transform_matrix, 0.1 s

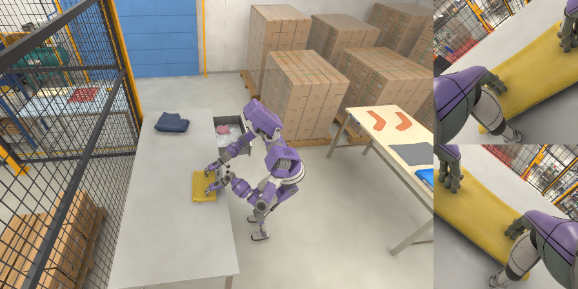R 468 -85 819, 7 1 -100, 100 7 7, 81, tips 15 -1 124, 21 94 125, 4 95 125, -12 95 122. L 475 88 820, 6 0 -100, -100 1 -6, 80, tips 15 1 125, 21 -94 126, 4 -94 125, -13 -95 122. Base. Camera 565 1112 2262, -8 -73 -68, -99 10 1
right matrix: -0.073 0.995 0.065 0.468 0.997 0.073 0.009 -0.085 0.004 0.066 -0.998 0.819; gripper: 0.081; thumb: 0.015 -0.001 0.124; index: 0.021 0.094 0.125; middle: 0.004 0.095 0.125; ring: -0.012 0.095 0.122
left matrix: -0.007 -0.998 0.063 0.475 -1.000 0.007 -0.001 0.088 0.001 -0.063 -0.998 0.820; gripper: 0.080; thumb: 0.015 0.001 0.125; index: 0.021 -0.094 0.126; middle: 0.004 -0.094 0.125; ring: -0.013 -0.095 0.122
base: 0.000 0.000 0.000

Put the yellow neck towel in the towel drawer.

right matrix: -0.071 0.996 0.054 0.448 0.997 0.071 0.008 -0.086 0.004 0.055 -0.998 0.816; gripper: 0.079; index: 0.021 0.092 0.126; middle: 0.004 0.093 0.126
left matrix: 0.001 -0.999 0.046 0.453 -1.000 -0.001 0.000 0.088 0.000 -0.046 -0.999 0.817; gripper: 0.078; thumb: 0.015 0.000 0.125; index: 0.020 -0.092 0.126; middle: 0.003 -0.092 0.125
